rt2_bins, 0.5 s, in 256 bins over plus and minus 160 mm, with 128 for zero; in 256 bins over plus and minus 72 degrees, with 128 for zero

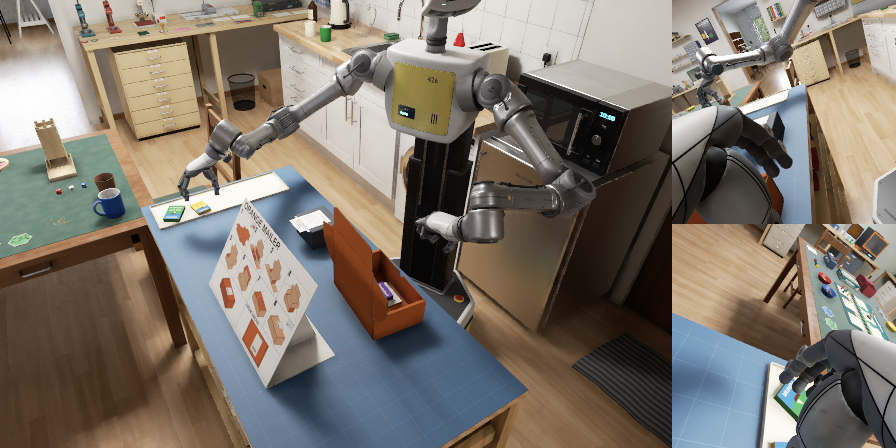R 684 -511 119, 1 -1 -100, 76 -65 1, 83, tips 11 1 134, 25 101 135, 6 101 135, -11 101 131. L 518 278 172, -27 -22 -94, 10 96 -26, 58, tips 13 -14 134, 25 -88 135, 7 -88 135, -11 -44 71. Base. Camera 1521 669 992, -65 -48 -59, -59 81 -1

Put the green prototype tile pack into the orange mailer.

0 155 49 124 128 128 107 50 128 128 128 128 128 128 128 128 128 128 128 128 128 128 128 128 128 128 111 128 128 128 128 128 128 128 128 128 128 128 128 128 128 128
